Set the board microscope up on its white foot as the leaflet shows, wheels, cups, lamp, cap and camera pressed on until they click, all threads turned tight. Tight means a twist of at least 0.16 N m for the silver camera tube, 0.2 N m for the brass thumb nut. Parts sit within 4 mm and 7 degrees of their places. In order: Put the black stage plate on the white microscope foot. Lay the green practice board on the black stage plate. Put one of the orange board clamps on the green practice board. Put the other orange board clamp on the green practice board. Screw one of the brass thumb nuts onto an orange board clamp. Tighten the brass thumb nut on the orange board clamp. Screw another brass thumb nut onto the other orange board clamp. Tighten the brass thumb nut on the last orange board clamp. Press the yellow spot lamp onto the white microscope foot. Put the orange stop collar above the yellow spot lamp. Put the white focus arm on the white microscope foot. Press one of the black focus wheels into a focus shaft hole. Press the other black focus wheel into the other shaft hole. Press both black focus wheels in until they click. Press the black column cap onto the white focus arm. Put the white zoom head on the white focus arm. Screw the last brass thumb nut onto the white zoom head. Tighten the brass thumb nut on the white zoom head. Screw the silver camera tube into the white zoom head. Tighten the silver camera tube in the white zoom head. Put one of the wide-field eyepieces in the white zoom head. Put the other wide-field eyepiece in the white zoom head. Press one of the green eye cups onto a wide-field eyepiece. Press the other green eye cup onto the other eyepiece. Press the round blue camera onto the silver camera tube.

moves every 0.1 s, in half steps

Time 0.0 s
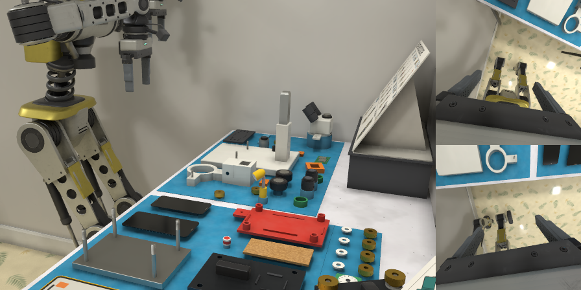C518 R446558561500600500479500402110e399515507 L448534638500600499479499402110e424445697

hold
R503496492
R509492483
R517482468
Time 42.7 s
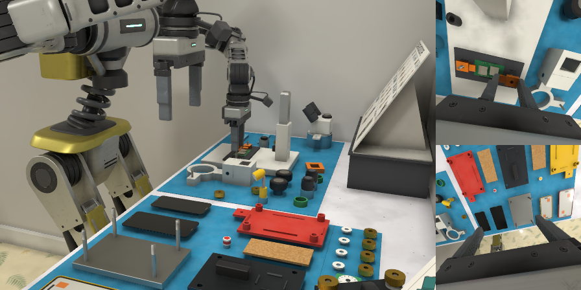C518 R484549448500600500465500406110e420513421 L515605574500600500465500406038e510534644

hold
hold
L500502500
L500502500502500502500
L500506498
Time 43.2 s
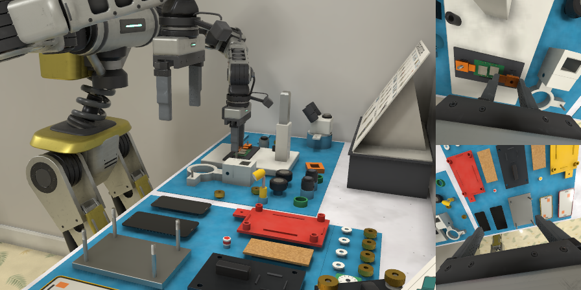C518 R484549448500600500465500406110e420513421 L515606574500600500465500406038e510534644

L502508498
L500512500
L500512500
L500512500
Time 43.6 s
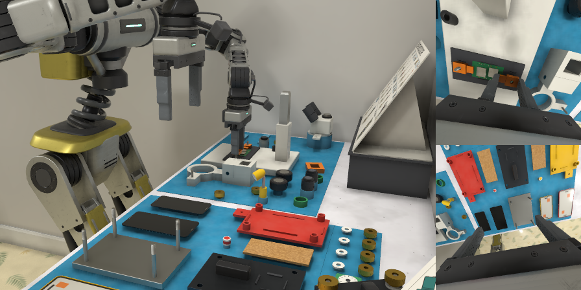C518 R484549448500600500465500406110e420513421 L515608574500600500465500406038e510535643

L500510500
L500510500
L500512500
L500510500
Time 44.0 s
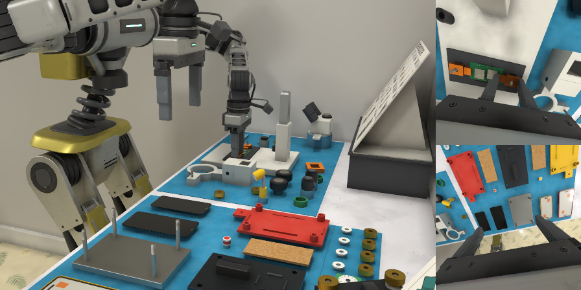C518 R484549448500600500465500406110e420513421 L515611574500600500465500406038e510536643

hold
hold
hold
L500500500500500500510
L500500500500500500509
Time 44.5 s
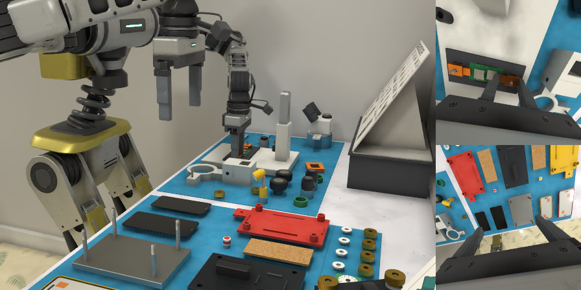C518 R484549448500600500465500406110e420513421 L515611574500600500465500406049e510536643

hold
hold
L500490498
L501470496500498500500e507482497
L505462479500492500486e514486488
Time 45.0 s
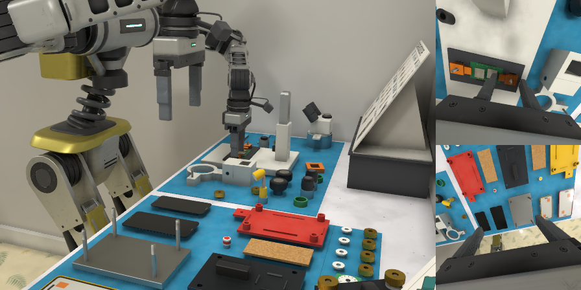C518 R484549448500600500465500406110e420513421 L515609573499600500465500406047e511535643

L509468453500482500500e526500461
L516476423500464500500
L521480400500442500500
L524482382500426500500
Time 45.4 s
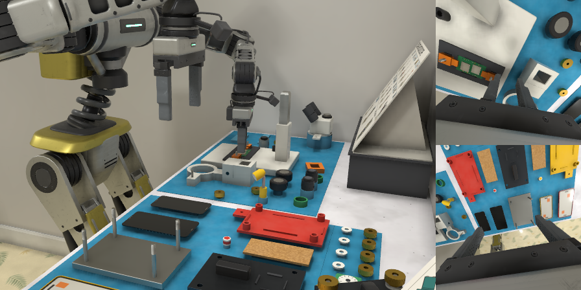C518 R484549448500600500465500406110e420513421 L518602559499600500491500400033e518537630

L525480374500418498500
L523486376500420498500e524516380
L521498386498426498500e512512391
L518520408498440498500
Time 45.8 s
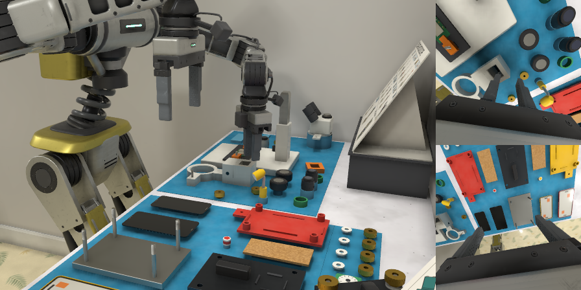C518 R484549448500600500465500406110e420513421 L523600536500600501541501409033e523541605

L514546433498458500500
L508560461498476500500
L505556482
L503540496
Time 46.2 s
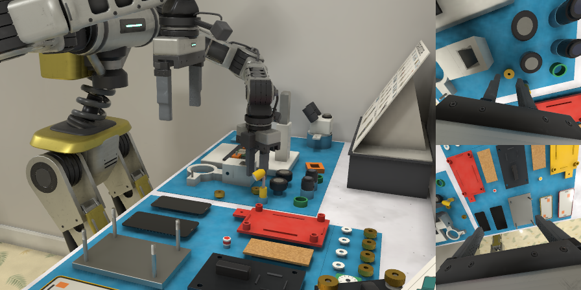C518 R484549448500600500465500406110e420513421 L525610523500600500564500423033e521546594

hold
hold
L500500500
hold
L500506500
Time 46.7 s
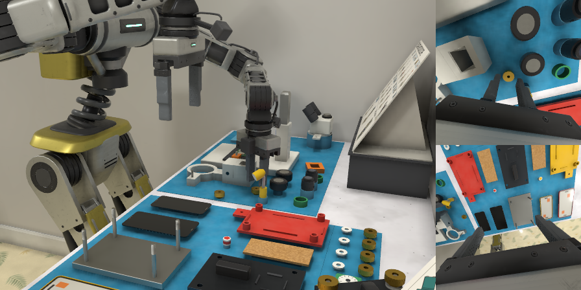C518 R484549448500600500465500406110e420513421 L525612523500600500564500423033e520548594

L500516500
L500524500
L500526500
L500522500502498500500
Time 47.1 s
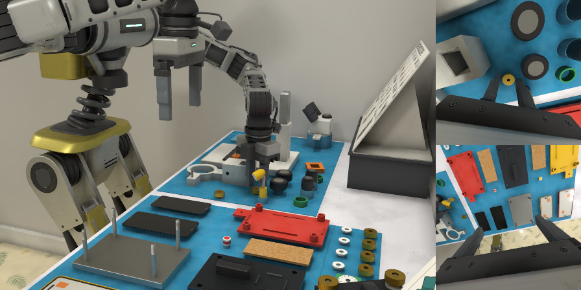C518 R484549448500600500465500406110e420513421 L526617523500600500564500423033e520549594

L500514500
L500508500500500500486
L502502500
hold
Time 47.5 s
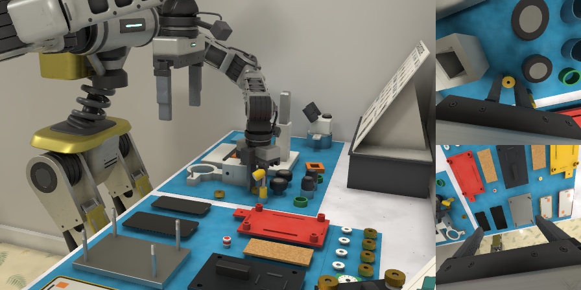C518 R484549448500600500465500406110e420513421 L526619523500600500564500423025e519550593

hold
hold
hold
L500480500
L500456502
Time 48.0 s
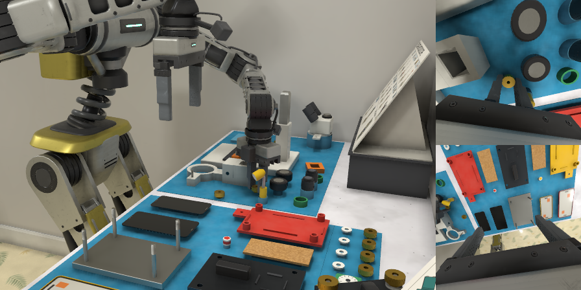C518 R484549448500600500465500406110e420513421 L526616523500600500564500423024e519550594

L499424506500494500500e518464513
L498402512500486500500e521454519
L500388524500478500500e520452529
L500390538500472500500e516454539
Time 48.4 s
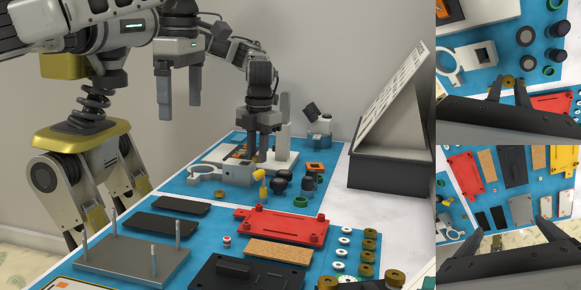C518 R484549448500600500465500406110e420513421 L526595527501600499573499431024e523541598

L500414557502470500500
L499444575502470502500
L498480597500470502500
L499508613500466500500
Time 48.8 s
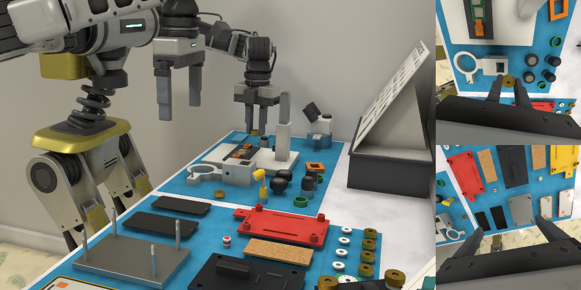C518 R484549448500600500465500406110e420513421 L525585544500600499586499449024e523536613

L498530619502464500500
L498538619502464500500
L498540621500466500500
L498538621500466500500
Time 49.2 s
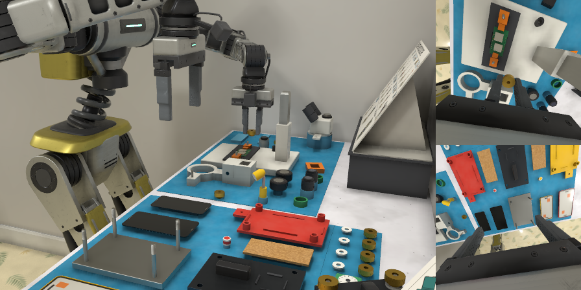C518 R484549448500600500465500406110e420513421 L525593570500600500596500474024e513537638

L498536621500468500500e431468599
L498532619502474500500e428460590
L498528607502482500500e432462573
L497528585e446468552
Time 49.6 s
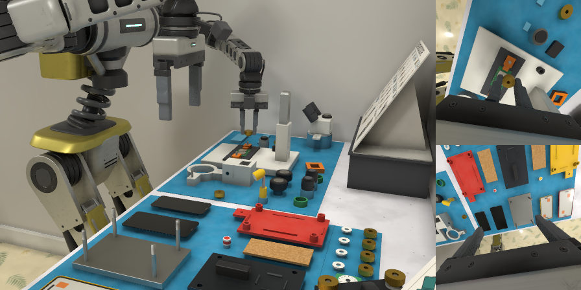C518 R484549448500600500465500406110e420513421 L524600594500600500600500490024e498530657

L498532552500498500500
L501532522
L501520506
hold
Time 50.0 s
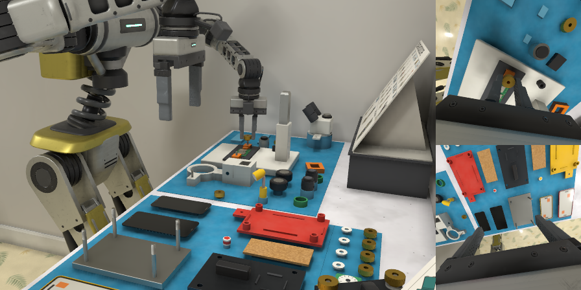C518 R484549448500600500465500406110e420513421 L524605599500600500600500491024e494528660

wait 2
L500500498
L500502498
L502506498
L500508498
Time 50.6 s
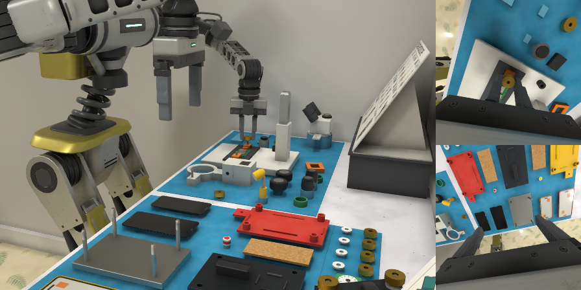C518 R484549448500600500465500406110e420513421 L524606598500600500600500491024e495528660

L500508500
L500508500
L500508500
L500508500
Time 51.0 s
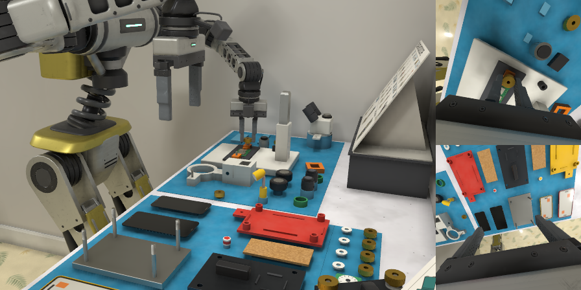C518 R484549448500600500465500406110e420513421 L524607598500600500600500491025e495529660

L500506500
hold
hold
L500504500498546500500
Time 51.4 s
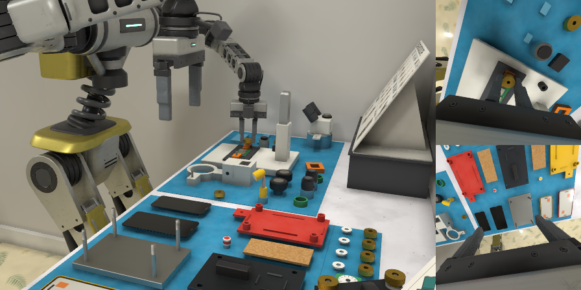C518 R484549448500600500465500406110e420513421 L524608598500600500599500487024e495529660

L498504500498594500500
L498504500500614500500
L498504500500616500500
L498504500500618500500
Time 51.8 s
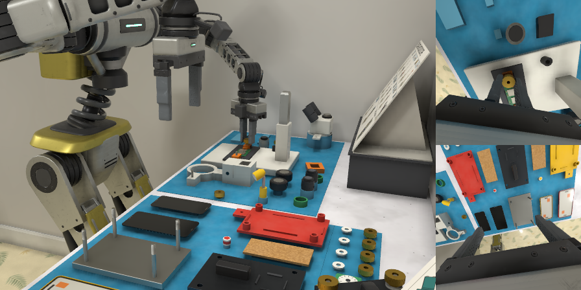C518 R484549448500600500465500406110e420513421 L524608598500600500559500419024e495529660

L500504500500618500500
L500504500500618500500
L500504500500616500500e504494499
L500504500500618500500
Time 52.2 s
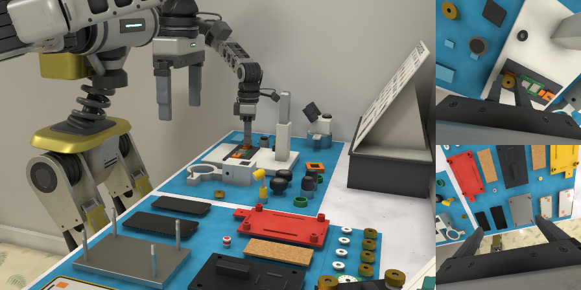C518 R484549448500600500465500406110e420513421 L524608599500600500479500402024e495528660

L500504500500618500500
L500504500500618500500
L500504500500616500500
L500504500500616500500
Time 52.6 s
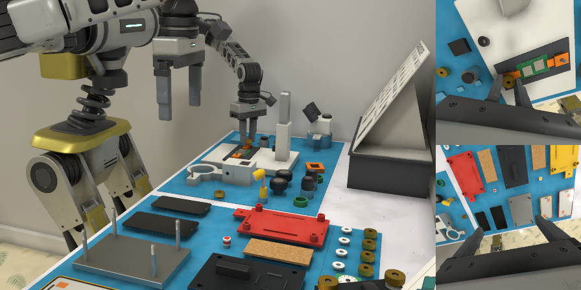C518 R484549448500600500465500406110e420513421 L524608599500600500418500442024e495528660

L500504500500618500500
L500504500500618500500
L500504500500618500500
L500504500500618500500e505496497
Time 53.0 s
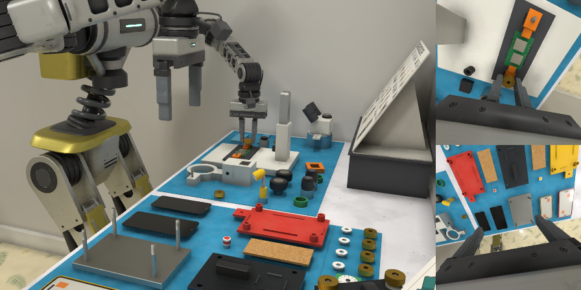C518 R484549448500600500465500406110e420513421 L524608599500600500406500533024e495528660

L500504500500618500500
L500504500500616500500
L500504500500616500500
L500504500500618500500
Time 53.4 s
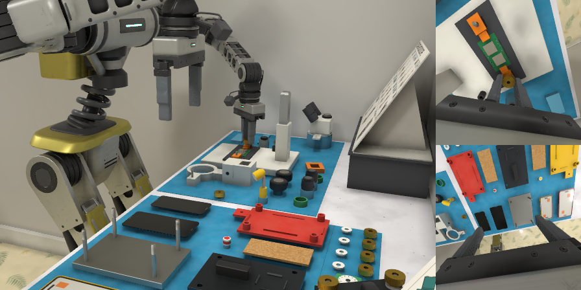C518 R484549448500600500465500406110e420513421 L524608599500600500462500592024e496527660

L500502500500618500500
L500502500500618500500
L498504500500618500500e504494499
L498504500500616500500
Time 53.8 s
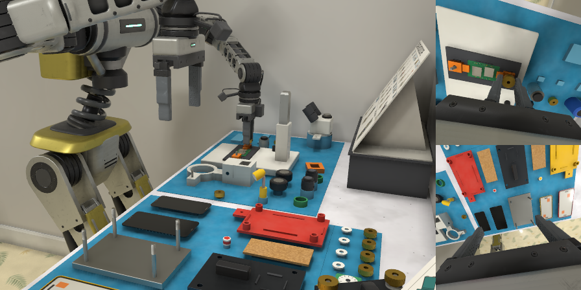C518 R484549448500600500465500406110e420513421 L524608598500600500545500589024e496526659

L500504500500608500500
L500504500500570500500
hold
hold
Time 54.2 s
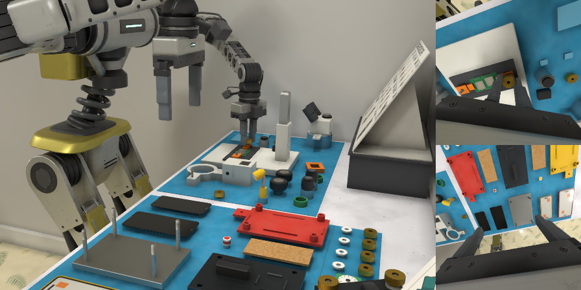C518 R484549448500600500465500406110e420513421 L524608598500600500577500564024e496526659

L500502500500500500500
L500500500
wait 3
L500500500500500500510
L500500500500500500509
hold
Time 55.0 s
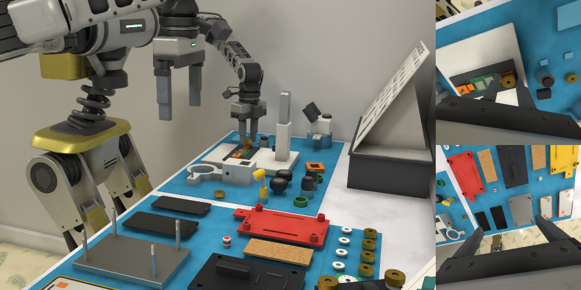C518 R484549448500600500465500406110e420513421 L524608598500600500577500564033e496526659

hold
L500500500500496500500
L500502500500460500500
L500502502500414500500
L500502502500386500500
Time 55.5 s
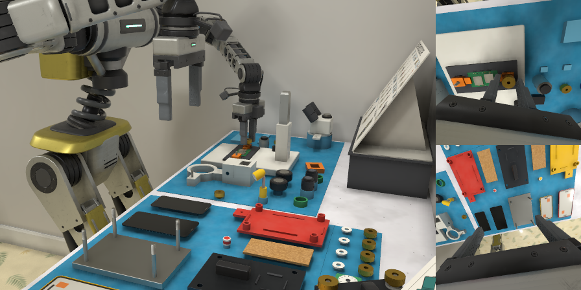C518 R484549448500600500465500406110e420513421 L524608598500600500563500578033e496526659

L500502502500378500500
L500500500500376500500
L500500500500378500500
L500500500500378500500
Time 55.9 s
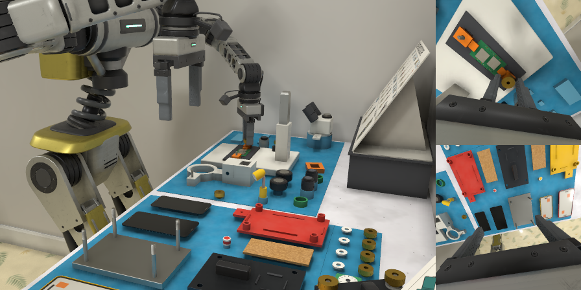C518 R484549448500600500465500406110e420513421 L524608599500600500469500595033e496527660

L500500500500378500500
L500500500500378500500e502494500
L498500500500378500500
L498500500500376500500
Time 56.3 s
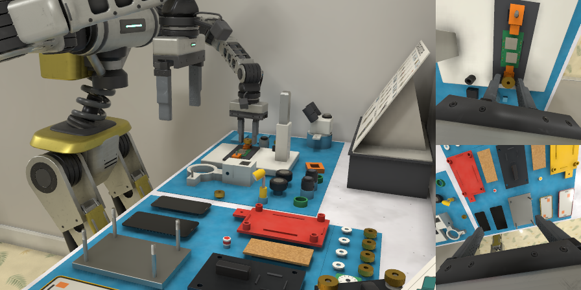C518 R484549448500600500465500406110e420513421 L524608599500600500411500546033e496527660

L498500502500376500500
L500500500500378500500
L500500498500378500500
L500500498500378500500
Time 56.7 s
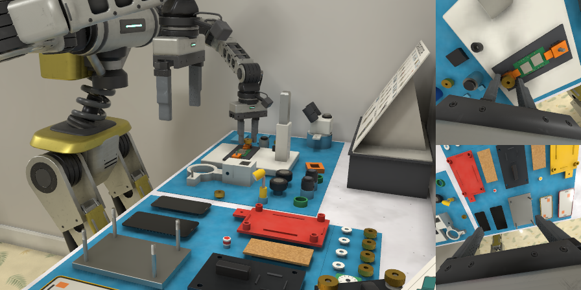C518 R484549448500600500465500406110e420513421 L524608599500600500414500449033e495528660

L500500500500378500500
L498500500500378500500
L500500500500378500500
L500500500500378500500
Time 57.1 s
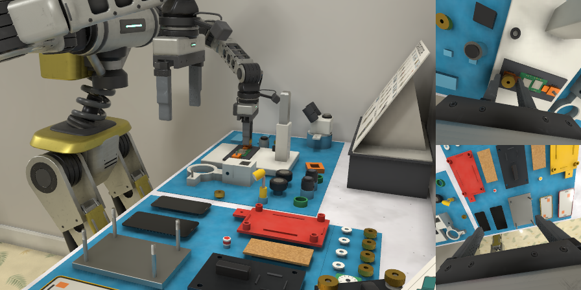C518 R484549448500600500465500406110e420513421 L524608599500600500475500403033e495529660

L500500498500376500500e502498500
L500502498500378500500
L502500498498378500500
L500500500500378500500
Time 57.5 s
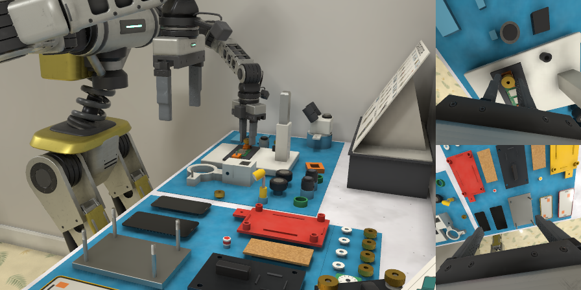C518 R484549448500600500465500406110e420513421 L524608598500600500568500427033e495529660

L500500500500380500486
L500500500500418500500
L500500500500464500500
hold
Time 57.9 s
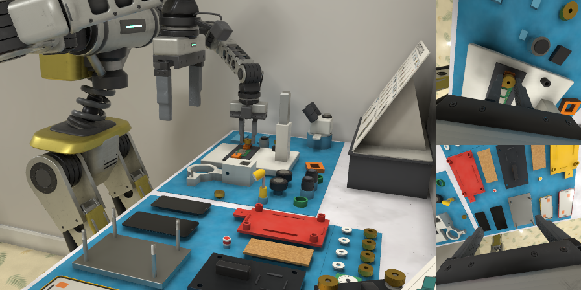C518 R484549448500600500465500406110e420513421 L524608598500600500597500477024e495530660

L500500502500504500495
L500500502500542500500
L500500502500588500500
L500500502500614500500
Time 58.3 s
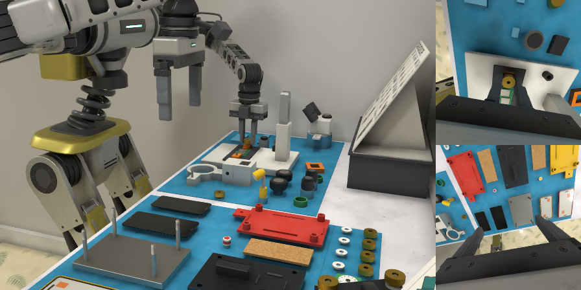C518 R484549448500600500465500406110e420513421 L524608598500600500586500449024e495530660

L500500502500620500500e502492500
L500500502500622500500
L500500500500622500500
L500500500500622500500
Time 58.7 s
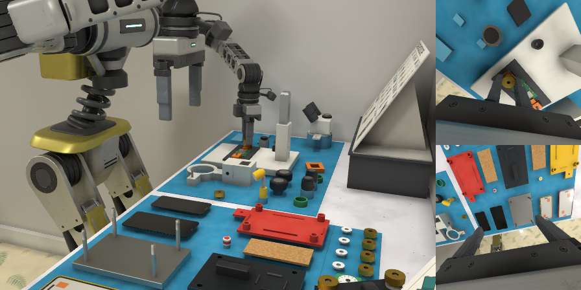C518 R484549448500600500465500406110e420513421 L524608599500600500515500401024e495529660

L500500500498624500500
L500500500498624500500
L500500500500622500500
L500500500500622500500
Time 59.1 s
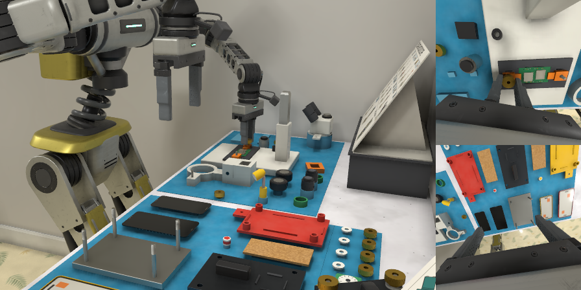C518 R484549448500600500465500406110e420513421 L524608599500600500433500426024e495528660

L500500498500624500500e504494499
L500500498500624500500
L500500498500622500500
L500500498500622500500
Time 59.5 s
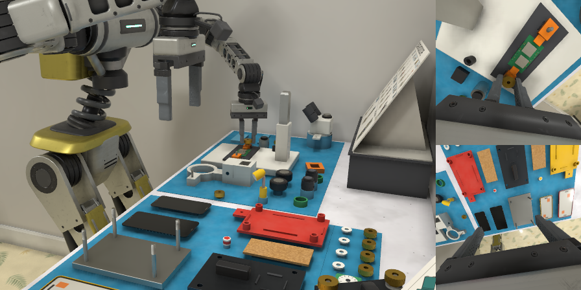C518 R484549448500600500465500406110e420513421 L524609599501600500400501506024e495528660

L500500498500622500500
L498500498500624500500
L498500498500624500500
L498500498500622500500
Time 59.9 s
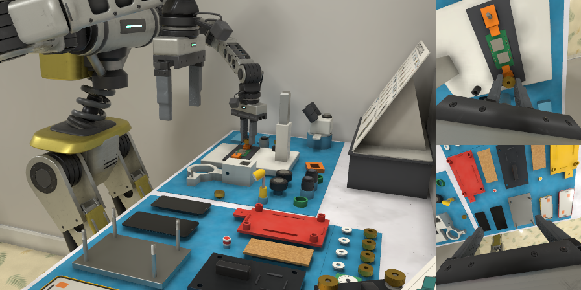C518 R484549448500600500465500406110e420513421 L524609599501600500443501582024e495528660

L498500498500622500500e504492499
L498500500500622500500
L498500500500624500500
L498500500500624500500
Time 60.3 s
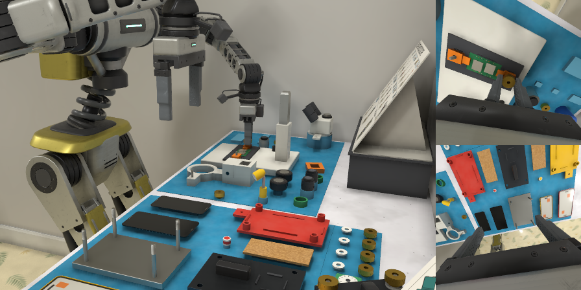C518 R484549448500600500465500406110e420513421 L524609598501600499528500596024e496527659

L498500500500620500500
L498500500500582500500
L498500502502534500500
hold
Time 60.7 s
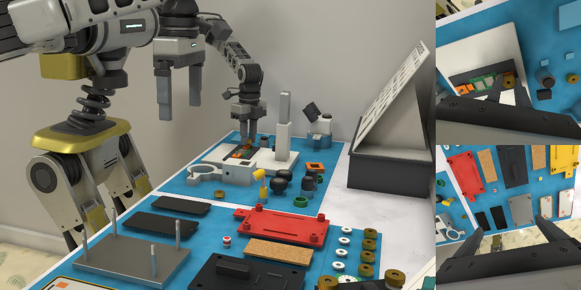C518 R484549448500600500465500406110e420513421 L524609598500600499577500564024e496527659

L498500502500500500500
hold
hold
L498500502502500500510
L498500502502500500509
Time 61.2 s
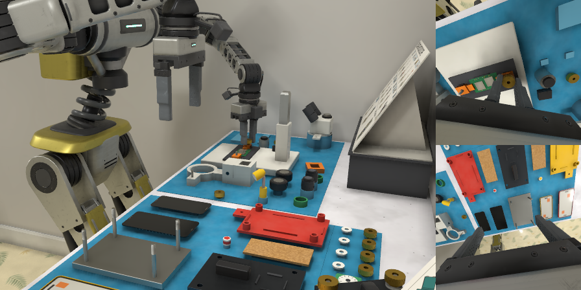C518 R484549448500600500465500406110e420513421 L524609598500600500577500563033e496527659

L500500500500498500500
hold
L502500500500496500500
L500500502500460500500
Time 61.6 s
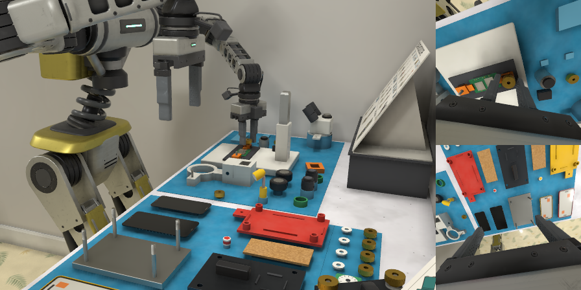C518 R484549448500600500465500406110e420513421 L524609598500600500576500564033e496527659

L500500502500412500500
L500500500500384500500
L500500500500378500500
L500500500500378500500e502494500
